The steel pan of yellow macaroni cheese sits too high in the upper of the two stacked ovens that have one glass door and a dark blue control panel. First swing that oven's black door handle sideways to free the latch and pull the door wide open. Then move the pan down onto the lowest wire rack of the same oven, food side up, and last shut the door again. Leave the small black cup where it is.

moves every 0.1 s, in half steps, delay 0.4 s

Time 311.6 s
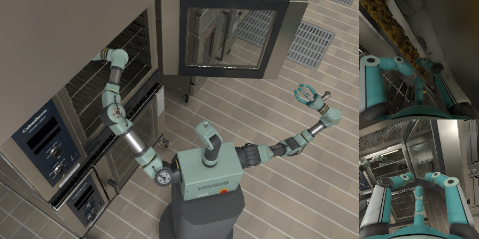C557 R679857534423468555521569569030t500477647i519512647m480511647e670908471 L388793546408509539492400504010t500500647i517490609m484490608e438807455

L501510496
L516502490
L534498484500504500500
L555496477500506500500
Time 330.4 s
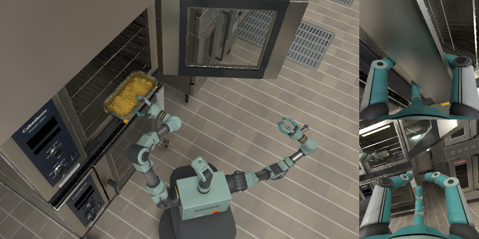C557 R679941534423468555521569569030t500477647i519512647m480511647e670993471 L455874523416490553509401495058t500537646i524472646m475472646e463866436

L451492525
R498498496 L430494538
L417496546
L414496549
L414496549
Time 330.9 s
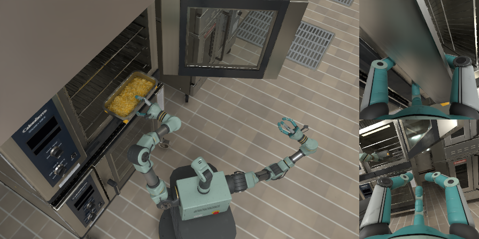C557 R679942534423468555521569569030t500477647i519512647m480511647e670993471 L455874524416490553509401495058t500537646i524472646m475472646e463867436

L417496548
L422500542
L441506532502500501500
L462514518500500497500
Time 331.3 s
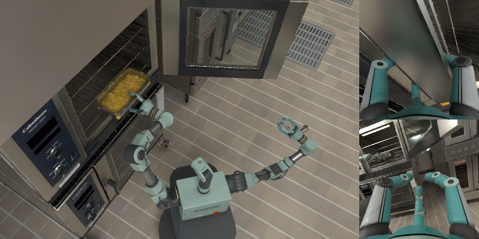C557 R678942534423468555521569569030t500477647i519512647m480511647e670994471 L443875531416490553508400495058t500537646i524472646m475472646e457870439

L482518506497500495500
L493518499497500495500
L498518496497500495500
L501518496497500495500
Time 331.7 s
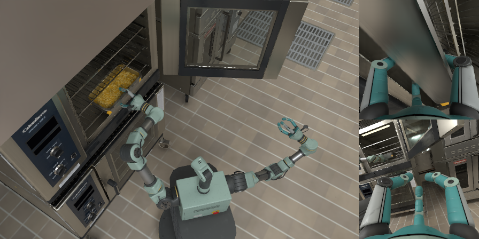C557 R678942534423468555521569569030t500477647i519512647m480511647e670994471 L430876539416490553508400495058t500537646i525472646m475472646e452874442

hold
Lt500498500
L500498497t500500501i497511499m502511499
Lt500501500i498510499m501509499
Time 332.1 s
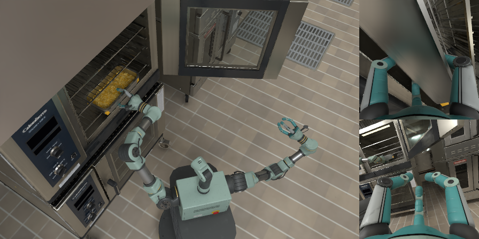C557 R678942534423468555521569569030t500477647i519512647m480511647e670994471 L428880541415496553503400498057t500536646i525472646m475472646e451876444

Lt500501500i499509499m500509499
Lt500501500i500509500m499508500
L500500497500500497500i500504500m500504500
L501500496t500499500i500499500m500499500
L501498496t500501500i501499500m499499500
Lt500502500i502499500m497499500
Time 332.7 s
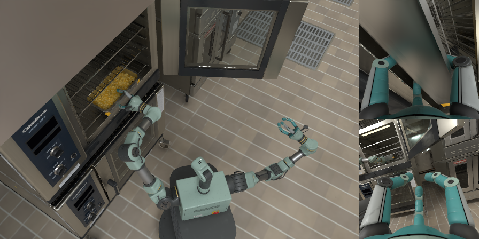C557 R679942534423468555521569569030t500477647i519512647m480511647e670994471 L428883541415498553501400499054t500537646i525477647m475477646e450876444

Lt500504500i504499500m496499500
L498498496t500508500i510498500m489498500
L498498496t500515500i519494499m481494499
Lt500521500i525494499m474494499
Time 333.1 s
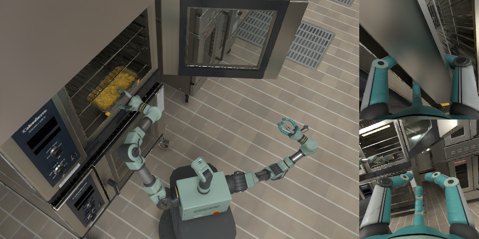C557 R679942534423468555521569570030t500477647i519512647m480511647e670994471 L428882540415499553500400500057t500537646i526475647m475475646e450876444

L501498496t500519500i521494499m479494500
L502498494t500511500i513497500m487497500
L506498492i505499500m495499500
L508498491
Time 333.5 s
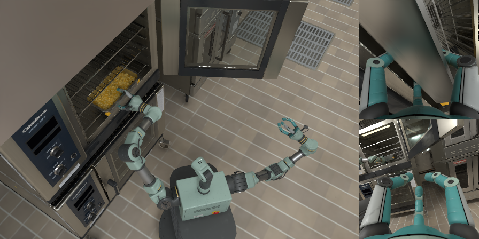C557 R679942534423468555521569569030t500477647i519512647m480511647e670994471 L428882540415499553500400500081t500549646i538471647m462471646e450876444

L510498490
L512498489
L512496489
L513496487
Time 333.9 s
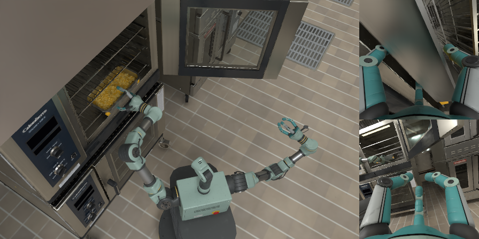C557 R679942534423468555521569569030t500477647i519512647m480511647e670994471 L429882540415500553500400500112t500564647i555467647m445467646e450876444

L512496489
L512498489
L518498484
L534498474
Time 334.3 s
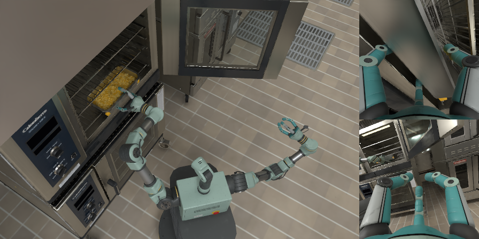C557 R679942534423468555521569570030t500477647i519512647m480511647e670994471 L431882539415500553500400500112t500564647i555468647m445468646e451875443

L545490467
L549478465
L534466474
L509458489
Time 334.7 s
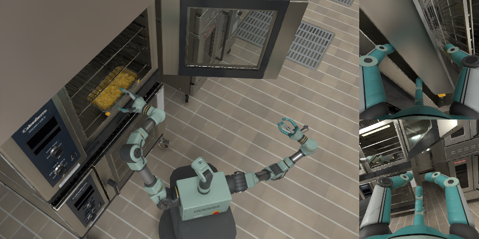C557 R679942534423468555521569569030t500477647i519512647m480511647e670994471 L434882537415500553500400500112t500564647i555468647m445468646e453874442

L482460506
L460474521
L446486528
L439494533
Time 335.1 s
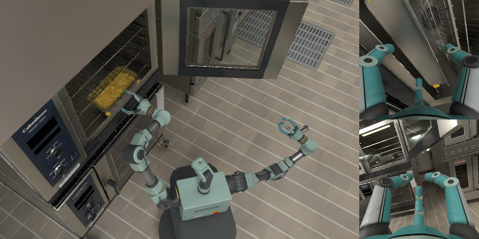C557 R679942534423468555521569570030t500477647i519512647m480511647e670994471 L441879532415499553500400500112t500564647i555468647m445468646e457871439

L433496535m500501500
L429500540i500502501
L430500538m501502501
L437500534i499503501m501502501
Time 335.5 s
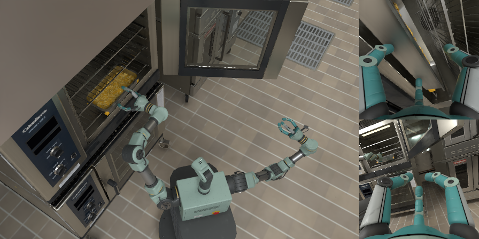C557 R679942534423468555521569570030t500477647i519512647m480511647e670994471 L436875535415500553500400500113t500564647i556466646m444467646e455872440

L449498525m501502501
Li498502500
Li498502500
Li498502500m502502501
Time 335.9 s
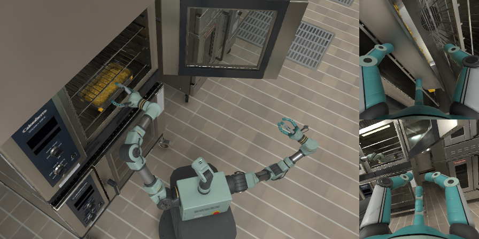C557 R679942534423468555521569570030t500477647i519512647m480511647e670994471 L427875542415501553500400500113t500564647i557467647m444467646e451876444

hold
Li498502501m503502501
R496496499t500496500i504502500m496502500 L498498496i498501501
R485494506495494506500t500488500i511506500m489506500 L513498484500500500500
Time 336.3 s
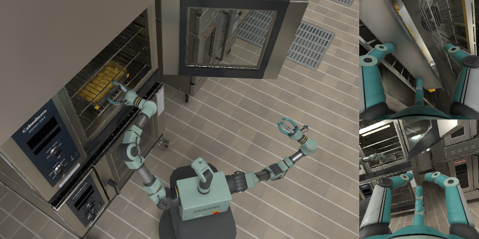C557 R678942534423468555521569569030t500477647i519512647m480511647e670994471 L422875544415500553500400500113t500564647i556468646m443468646e449878446

R473492514490486512500t500480500i518510500m482510500 L534498471m503502500
R464492519486480517500t500475500i522513500m478513500 L559500450500504500500i500499500m501500500
R461492522485478519500t500480500i519510500m482511500 L574500431500506500500m499499499
R454492525482476522500 L575504414500508500500
R448490530480474525500 L567506402499512502500
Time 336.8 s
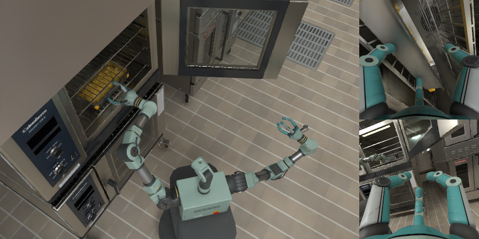C557 R678942535423468554519570569044t500469647i525515647m474514647e670994472 L423875544415500553500400500110t500564647i555469647m445469647e449878446

R441490535479470526500 L551512392497518500500m499499500
R438490538477468528500 L535514387497522500500e436516407
R438490538476466529500 L515518380497528500500e400550408
R436490538476466529500 L495520380497530500500e372586414
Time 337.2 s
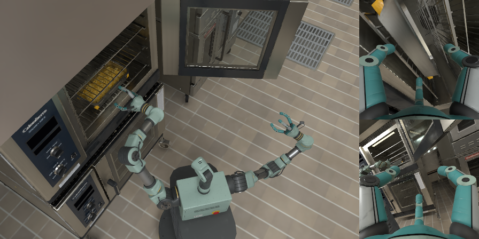C557 R671941538420463548503577564090t500447647i546526647m455526647e667995476 L434875533417500556500400500110t500564647i555468647m445469647e451873438

R436488538476466529500 L473522380499534502500e358618415
R437488536476466529500 L461522383499534502500e355646421
R438488538477466528500 L452526384497536503500e364668426
R438488538477466528500 L450530387497536503500e381684434
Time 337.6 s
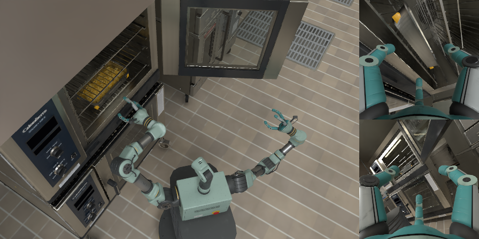C557 R662940544419456538479583552092t500446647i547526647m454527647e660996484 L440878516425500566501400502111t500564647i555468647m444468647e443874423

R438488538477466528500 L449534389497536503500e401692438
R438488538477466528500 L447538390500534503500e424692438
R438488538476464527500e429500546 L450542390500534503500e448688434
R440488536476464527500 L452544391500534503500
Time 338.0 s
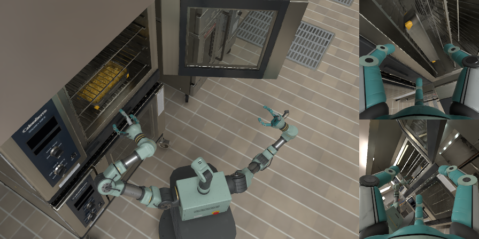C557 R652938551420447529457584534092t500446647i547526647m454527647e651998492 L435882498440501580502400503111t500564647i555468647m444468647e420895410

R440490536476464527500 L455548391499534504500
R441488537476464527500 L456548392499534504500e506660410
R441488537477464528500 L459550395499534504500e522650410
R443488536477464528500 L459552395497534503500e533638411
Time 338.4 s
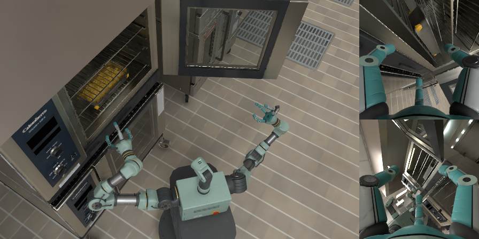C557 R642936557424439521440579514092t500446647i547526647m454527647e641998499 L428889481457500590504400503111t500564647i555468647m444468647e406925400

R443488536477464528500 L461552393500534503500e541626428
R443488536477462525500 L462552394500534503500e544614440
R443488536477462525500 L462554397500534503500e548600441
R444488537477462525500 L464556399500534503500
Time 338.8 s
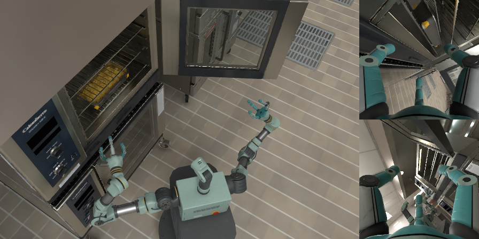C557 R633935563430430515428569490092t500446647i547526647m454527647e630998505 L421897465474501597507400503111t500564647i555468647m444468647e405952386

R444486537477462525500 L464556401500532503500
R445486535477462525500 L466552405500530503500
R445486535477462525500 L472546418500526503500
R445486535477462525500 L477540430500524503500
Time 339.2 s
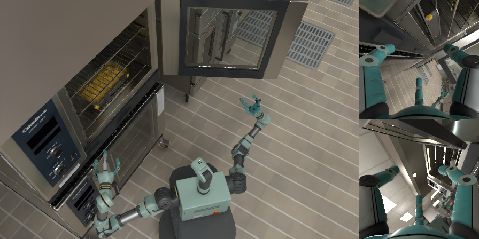C557 R624933569439422511424555467092t500446647i547526647m454527647e619997510 L415906448493501600509400501111t500564647i555468647m444468647e412971375

R445486535479462526500 L481536438500520503500
R445486535479462526500 L483530445500518503500
R447486534479462526500e433476513 L489520460e509508492
R448484532480462525500
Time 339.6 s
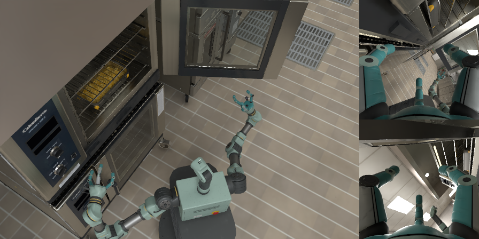C557 R615931575448415509427539444092t500446647i547526647m454527647e608995513 L410915434509500600510401499111t500564647i555468647m444468647e419982368

R448484535478462524500
R448484535478462524500
R449484534478460524500
R449484534480460525500
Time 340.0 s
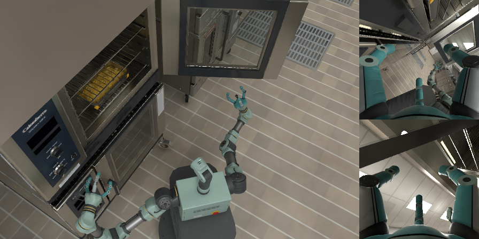C557 R606929581459409509436521426092t500446647i547526647m454527647e598992515 L407920426518500598511401498111t500564647i555468647m444468647e422984365

R449484534480460525500
R449482534480462525500
R454482532480462525500
R455484530480464525500
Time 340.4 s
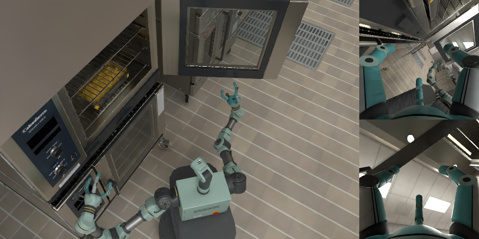C557 R598926587469406512452504412092t500446647i547526647m454527647e588988516 L407920425518500598511401498111t500564647i555468647m444468647e422984365

R461484525482468522500
R467486522485472519500
R471486520487474516500
R475488518489478514500e476480501
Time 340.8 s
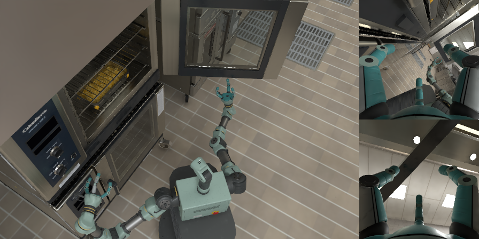C557 R590924593479404517473489404092t500446647i547526647m454527647e581984516 L407920425518500598511401498111t500564647i555468647m444468647e422984365

R483492512492484509500e482482500
hold
hold
hold
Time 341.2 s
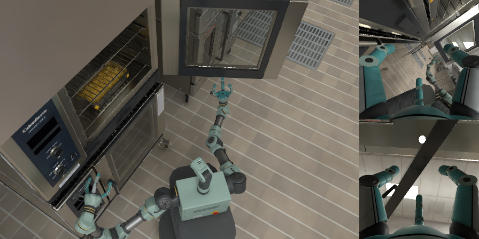C557 R584922597485404522490479403092t500446647i547526647m454527647e575981516 L407920425518500598511401498111t500564647i555468647m444468647e422984365

hold
hold
hold
L504496498
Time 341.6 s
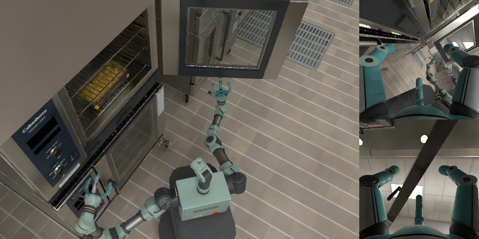C557 R583921598487404524496476403092t500446647i547526647m454527647e572979516 L407920425518500598511401498111t500564647i555468647m444468647e422984365

R506498499 L506496499
hold
L506496499
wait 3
E510499
E534498
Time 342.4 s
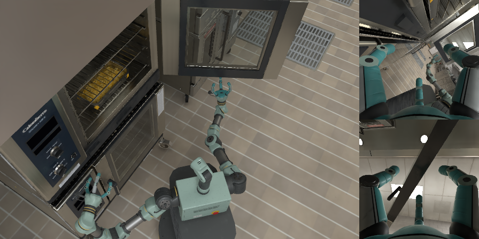C557 R583921598487404524496476403092t500446647i547526647m454527647e572979516 L407920426518500598511401498111t500564647i555468647m444468647e422984365

E568495
E601493
E627491
E641491
E641491
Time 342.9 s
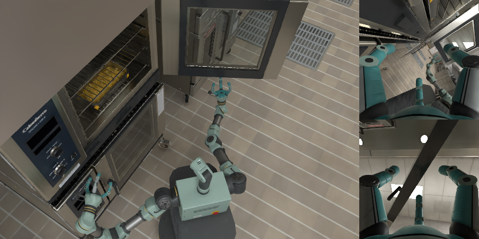C557 R583921598487404524496476403092t500446647i547526647m454527647e573979516 L407920426518500598511401498111t500564647i555468647m444468647e422984365

E628491
E601493
E565495
hold
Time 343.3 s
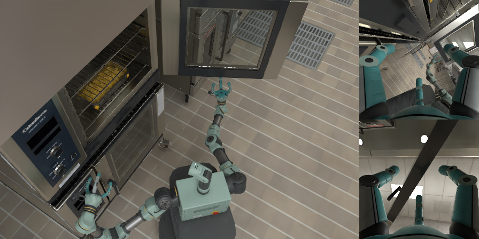C557 R583921598487404524496476403092t500446647i547526647m454527647e573979516 L407920426518500598511401498111t500564647i555468647m444468647e422984365

hold
hold
hold
hold
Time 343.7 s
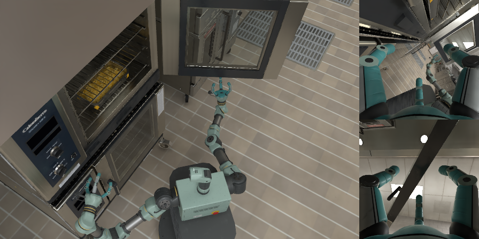C557 R583921598487404524496476403092t500446647i547526647m454527647e573979516 L407920425518500598511401498111t500564647i555468647m444468647e422984365

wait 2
Re508510499
Re515520496
Re523530495
Re529530496
Re533532495
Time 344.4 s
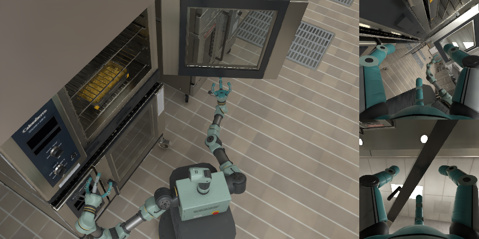C557 R583921598487404524496476403092t500446647i547526647m454527647e573979516 L407920426518500598511401498111t500564647i555468647m444468647e422984365

Re535530495
Re541528498
Re539524495
Re541520498
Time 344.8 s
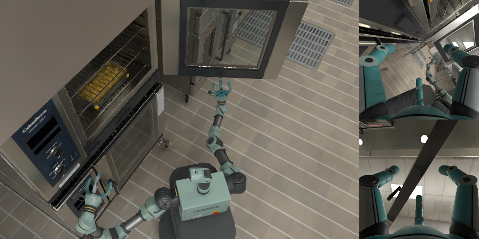C557 R583921598487404524496476403092t500446647i547526647m454527647e575983516 L407920426518500598511401498111t500564647i555468647m444468647e422985365

Re543518498
Re542514500
Re544512500
Re544510500
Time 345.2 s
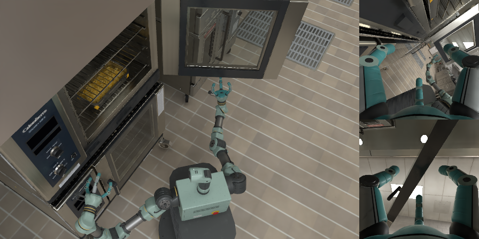C557 R583921598487404524496476403092t500446647i547526647m454527647e581988515 L407920426518500598511401498111t500564647i555468647m444468647e422984365

Re546506501
Re546502503
Re546498503
Re544496502
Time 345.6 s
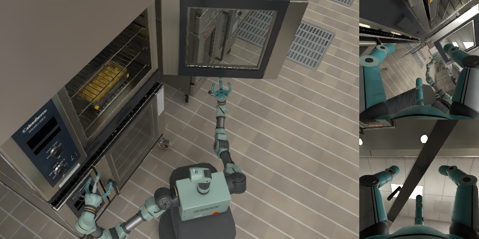C557 R583921598487404524496476403092t500446647i547526647m454527647e588990515 L407920426518500598511401498111t500564647i555468647m444468647e422984365

Re544492504
Re542490504
Re544486504
Re544482506
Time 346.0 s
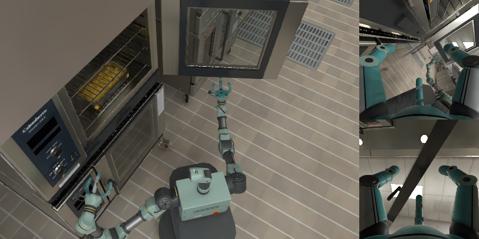C557 R583921598487404524496476403092t500446647i547526647m454527647e595991515 L407920426518500598511401498111t500564647i555468647m444468647e422984365

Re544480506
Re542476506
Re537474507
R502494498e535470507
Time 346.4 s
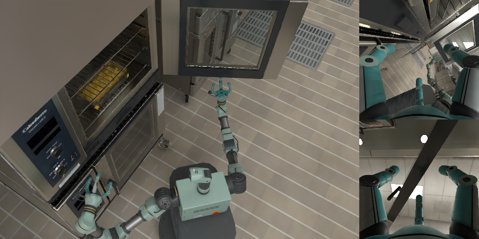C557 R583921598487404524496476403092t500446647i547526647m454527647e602990516 L407920426518500598511401498111t500564647i555468647m444468647e422985365

R502480498
R504460499
R503436496
R503418496
